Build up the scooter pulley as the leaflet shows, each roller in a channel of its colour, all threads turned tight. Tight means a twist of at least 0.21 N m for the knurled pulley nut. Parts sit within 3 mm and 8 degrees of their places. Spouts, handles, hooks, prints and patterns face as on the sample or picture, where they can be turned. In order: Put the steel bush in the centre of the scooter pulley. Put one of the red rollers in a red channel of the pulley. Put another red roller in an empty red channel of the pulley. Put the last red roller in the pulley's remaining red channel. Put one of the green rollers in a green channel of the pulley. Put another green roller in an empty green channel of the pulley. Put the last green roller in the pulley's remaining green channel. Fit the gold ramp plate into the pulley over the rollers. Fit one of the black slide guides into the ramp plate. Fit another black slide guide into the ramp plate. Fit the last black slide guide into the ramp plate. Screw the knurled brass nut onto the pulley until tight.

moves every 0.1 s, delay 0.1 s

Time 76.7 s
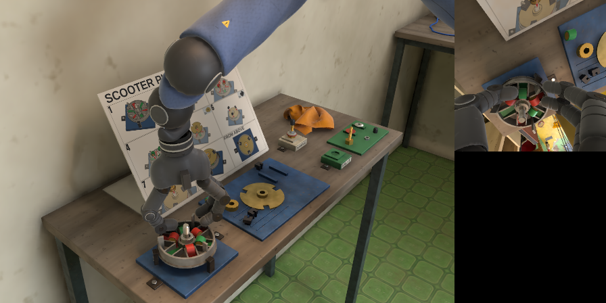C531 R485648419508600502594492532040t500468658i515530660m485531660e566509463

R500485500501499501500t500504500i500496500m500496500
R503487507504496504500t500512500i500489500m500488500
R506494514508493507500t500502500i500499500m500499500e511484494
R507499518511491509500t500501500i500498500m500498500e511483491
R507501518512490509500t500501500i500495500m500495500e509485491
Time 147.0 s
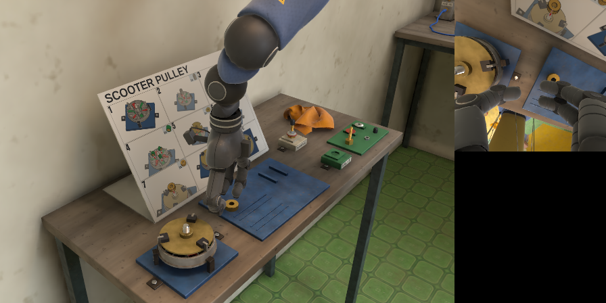C531 R504646437500600500531500595030t500473658i515525660m485526660e589500479

R508514528500486500500e506519527
R506513518501489500500e502518520
R504511509501493500500e499521520
R502506503e498516513
R501501501
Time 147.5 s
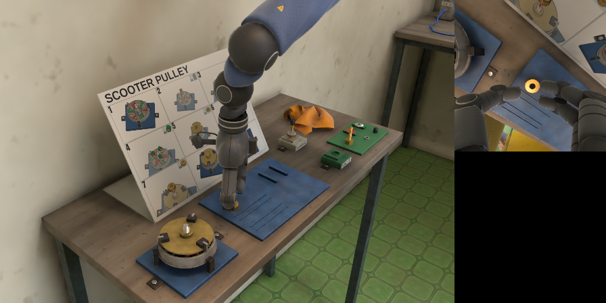C531 R507653447500600500514500599030t500473658i515525660m485526660e591509491

hold
hold
hold
hold
R499504499
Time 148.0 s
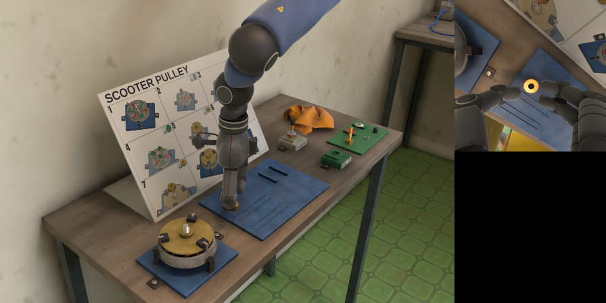C531 R507653447500600500514500599030t500473658i515525660m485526660e591509491

R499508499
R500510499
R500509499t500506500i500496500m500496500
R500506499t500507500i500489500m500489500
R500503499
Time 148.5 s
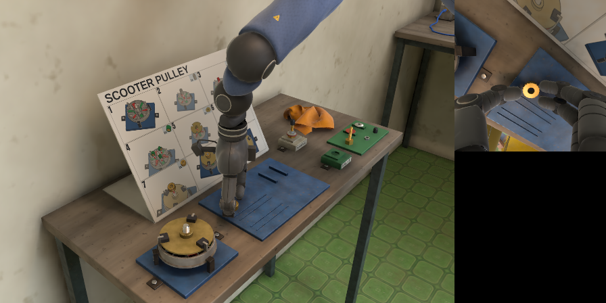C531 R507658447500600500514500599022t500477658i515522660m485522660e589512491

Ri500495500m500495500
Rt500500499i500499498m500499498
Rt500503497i500497497m500497497
Rt500506497i500495497m500495497
Ri500495497m500494497
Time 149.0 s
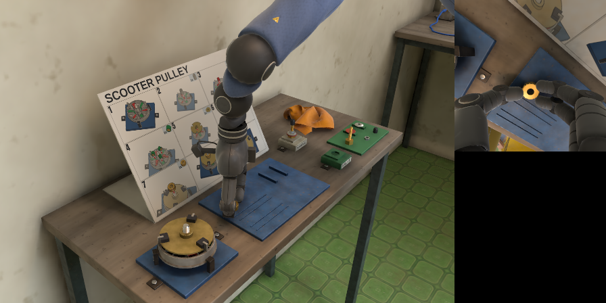C531 R507658447500600500514500599020t500477658i515519660m485520660e589512492

Rt500507497i500494497m500493497
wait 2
R501496499
R501493499
R500488498
R500485498
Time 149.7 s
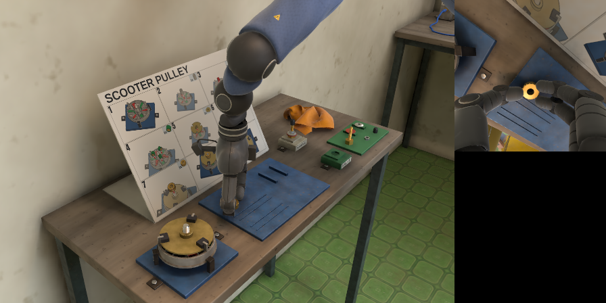C531 R507656447500600500514500599020t500477658i515519660m485520660e590511491

R500489498
hold
hold
R497493494501497500500
R494487488501494500500
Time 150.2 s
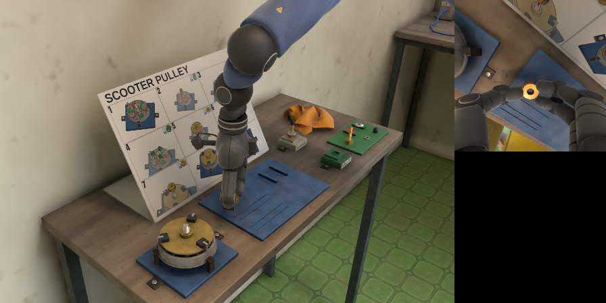C531 R506653447500600500512500599020t500477658i515519660m485520660e591509490

R489482479500490500500
R486481473500485500500e489488478
R483481468500483500500e485487473
R481482466500483500500
R480483466500482500500
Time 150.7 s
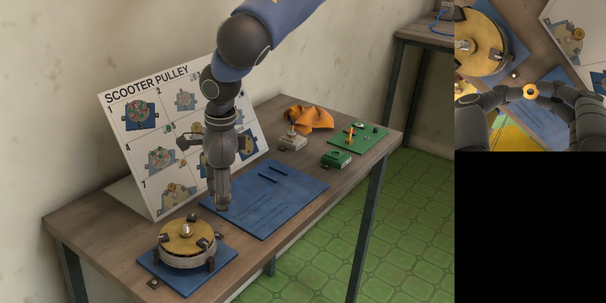C531 R498643432500600500486500599020t500477658i515519660m485520660e584502477

R482485466500482500500
R482486466500482500500
R482487466500482500500
R483490469500484500500
R485494472500486500500e487497475
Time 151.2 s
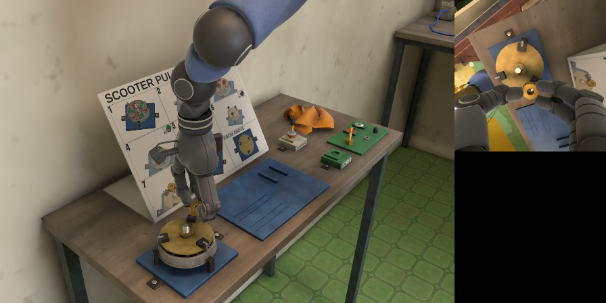C531 R488637415500600501454500589020t500477658i515519660m485520660e576498462

R489499480500490500500
R494502487500493500500
R497502494
R499500498
hold
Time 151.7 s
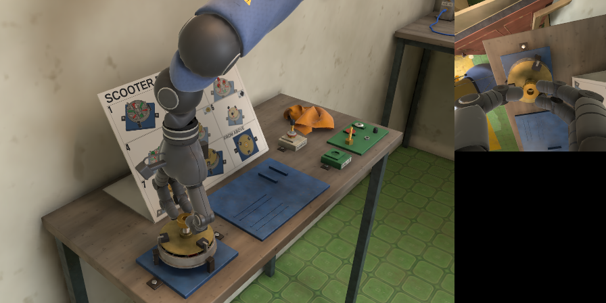C531 R484637409500600500444500583020t500477658i515519660m485520660e572498456

hold
R501500498
R501501498499500500500
R501502498
R500503499
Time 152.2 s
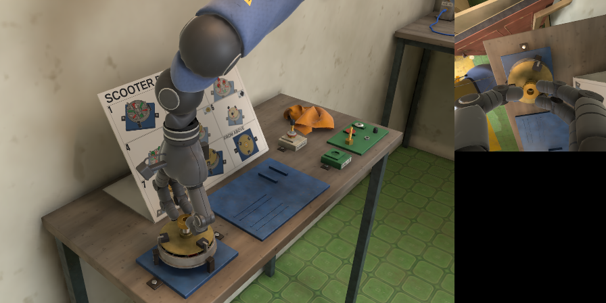C531 R484638409500600499444501583020t500477658i515519660m485520660e572499457

R500503499
R500503498
R501502498
hold
hold
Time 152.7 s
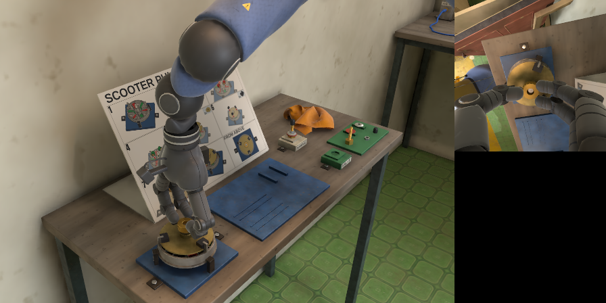C531 R485640409500600499444501583020t500477658i515519660m485520660e572500457

hold
R500500499
R500502500501500499500
R500503500
R500502499500503500500
R501501499500515500500
R501501499500529500500
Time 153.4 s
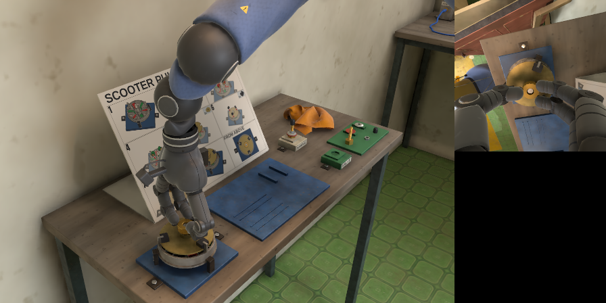C531 R484641409501600500448501585020t500477658i515519660m485519660e570501458

R500501499500541501500
R500501499500547501500
R500501499500550500500e493518515
R500501499501550500500
R500501498501550501500
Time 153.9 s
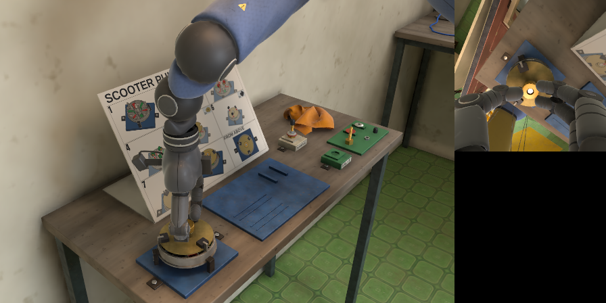C531 R484641409501600499526500597020t500477658i515519660m485519660e568509466

R500501499500551501500
R501501499500551500500
R500501499500550500500e493518510
R500501498501550500500
R500501498501551500500
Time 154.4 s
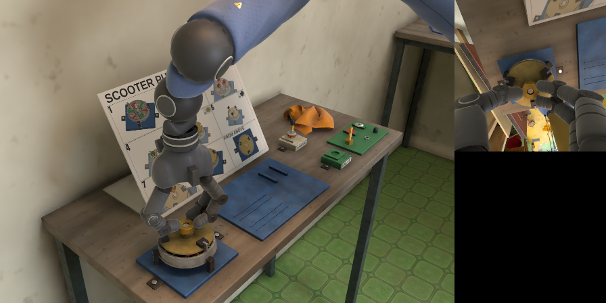C531 R484641409501600500593500536020t500477658i515519660m485519660e566518473

R501501499500551501500
R501500499500551501500e496518511
R501500499500550500500
R500500498500549500500
R500500498500548500500e494517507
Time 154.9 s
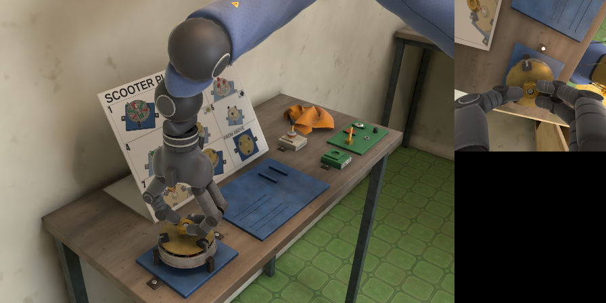C531 R484641409501600500584499445020t500477658i515519660m485519660e564528479

R501500498501548500500
R501500498501548500500
R501500498500547501500e496516506
R501500498500546501500
R501500498500544500500e498508503
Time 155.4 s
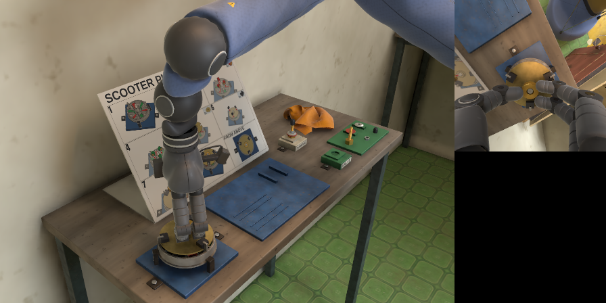C531 R484641409500600500508500400020t500476658i515519660m485519660e562535482

R501500498500543500500e501495497
R501500498500544500500
R501500498500544501500e498508503
R501500498500544501500e498507503
R501500498500544500500e500495497
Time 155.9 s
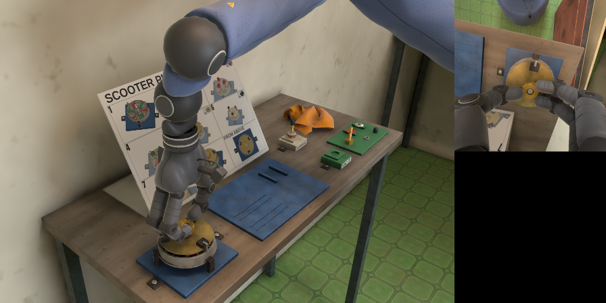C531 R484641409500600500432500427020t500476658i515519660m485519660e562535482

R501500498500541500500e504482492
R501500498500537501500t500507498i500495498m500494498e506474488
R501500498500525501500t500503499i500498499m500497499e506477489
R501499498500510500500t500499500i500501500m500501500e504484491
R501499498500502500500t500498500i500502500m500502500
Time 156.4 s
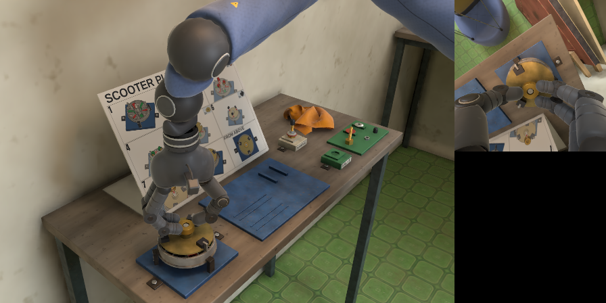C531 R484641409501600500402500481020t500477658i515519660m485519660e564524477

Rt500496500i500503500m500503500
R500499499500489500500t500498500i500503500
R500499499500474500500i500503500m500503500e501492494
R500498499500462500500
R500498499500454499500i500502500e503486490
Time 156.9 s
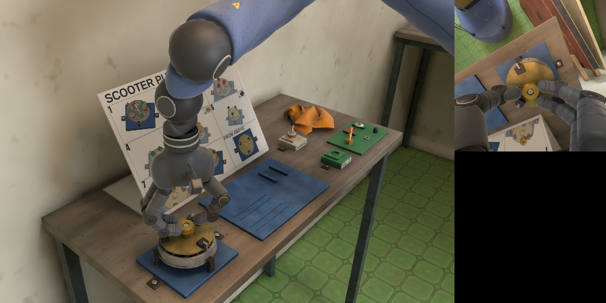C531 R484641409501600500410500457026t500474658i515523660m485523660e566520475

R500499499500451499500
R500499499500450500500e504485489
R500499499500451500500
R500498499500451500500e503484487
R500499499500450500500
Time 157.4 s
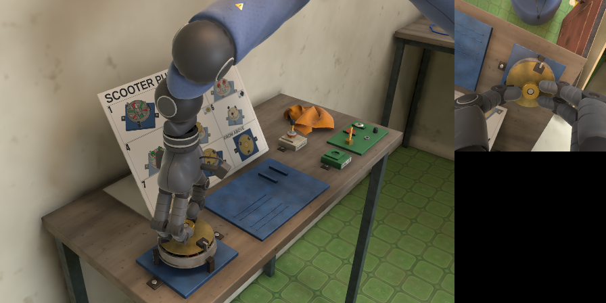C531 R484641409501600500480500402028t500474658i515524660m485524660e568511468

R501499499500450499500e503485486
R501499499500450499500
R500498499500451500500e504485484
R500499498500451500500
R500499498500450500500e503486482
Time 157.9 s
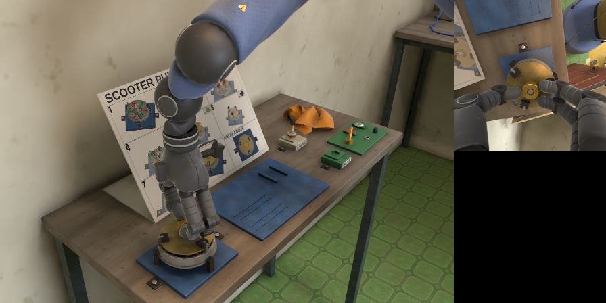C531 R484641409501600500568499427028t500474658i515524660m485524660e570502459

R499499499500448500500
R500498499500448499500e503485479
R501499499500448499500
R500498499500448500500e504486479
R500499499500448500500
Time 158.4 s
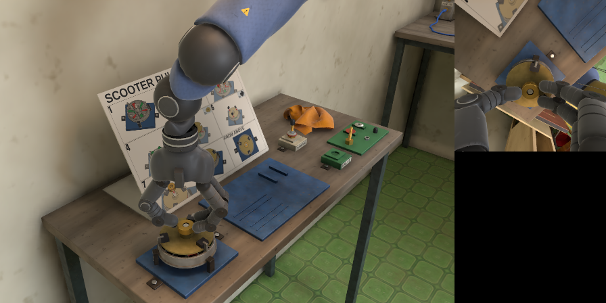C531 R484641409501600500599499516028t500474658i515524660m485524660e572493447

R500499499500448500500e503488477
R501499499500448499500
R501499498500448499500e502489475
R500498498499448500500
R500498499499448500500e502491475
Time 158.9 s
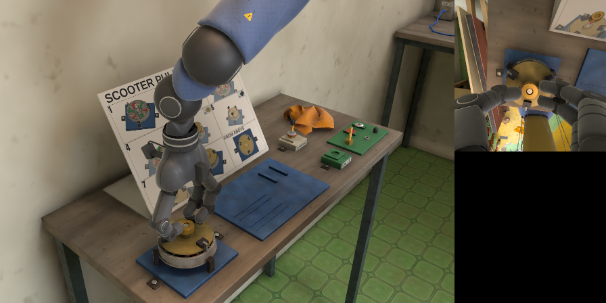C531 R484641409501600500541499591028t500474658i515524660m485524660e574486433

R501499500500448500500
R501499499500450500500
R500499499500456499500e498501498
R500499499500465500500t500506501i500495500m500494500e496507518
R500501500500480500500e496509521
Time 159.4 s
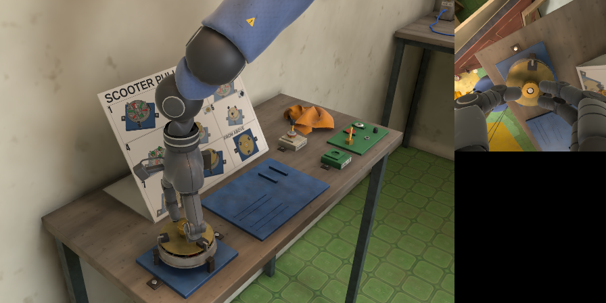C531 R484641409501600500454500589027t500474658i515524660m485524660e575484428

R501501500i500495500
Rt500499500i500495500m500494500e496505508
R500501500i500499500m500499500
Rt500501498i500498498m500498498
Rt500505497i500497497m500497497
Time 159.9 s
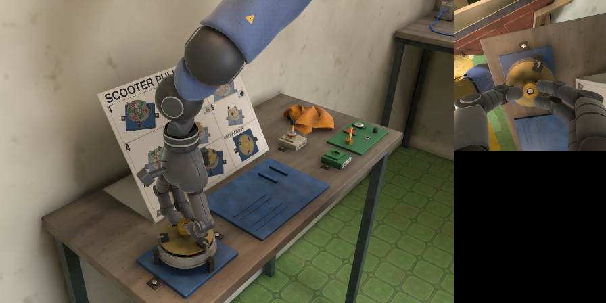C531 R484641409501600500444501583019t500476658i515519660m485517661e574485431

Ri500497498m500497498
R501501499t500506498i500495498m500495498e497504506
R501502499500504500500e496509516
R501502498500517500500t500507498i500494498m500494498e493518535
R501502498500531500500e492523542
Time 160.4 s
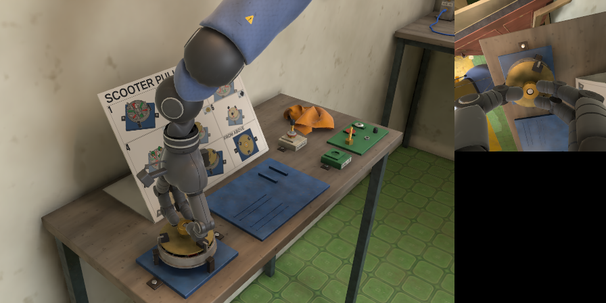C531 R484641409501600500448500586019t500477658i515519660m485518660e574489439

R501502498500543500500
R501502498500550500500t500508497i500493497m500493497
R501502498500553500500
R500502498500553500500
R500503498501552500500e492518519
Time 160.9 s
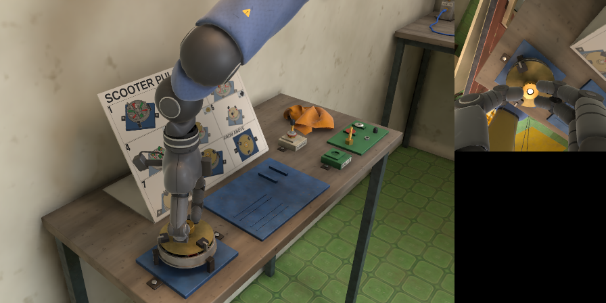C531 R484641409501600499530501595019t500477658i515519660m485518660e571498455

R500502498501551500500
R500502498500551500500
R500502498500551501500e493520518
R500502498500551500500
R500502498500551500500
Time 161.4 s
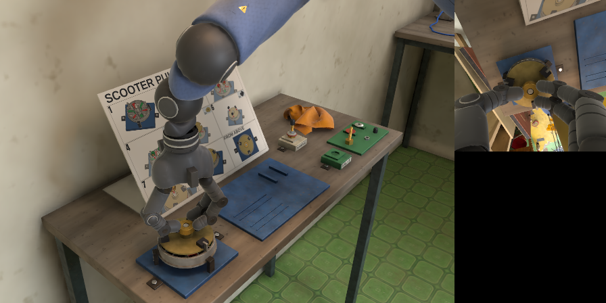C531 R484641409500600500595500530019t500477658i515519660m485518660e569507464

R500502498501551500500e492520514
R500502499501550500500
R500502499500549500500e493519513
R500502499500547501500
R500502499500545500500e496512507
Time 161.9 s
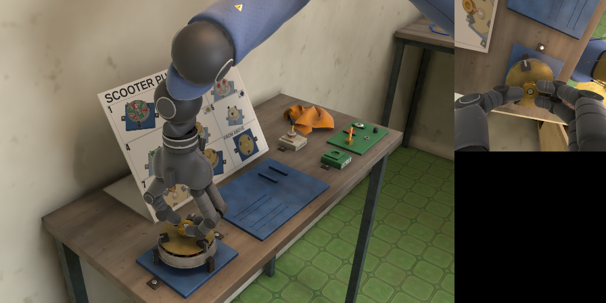C531 R484641409501600500581499442019t500477658i515519660m485518660e566516472

R500502499500545500500e496510504
R500502499501548500500
R500502499500550500500e494518510
R501502499500551501500
R501502499500550501500
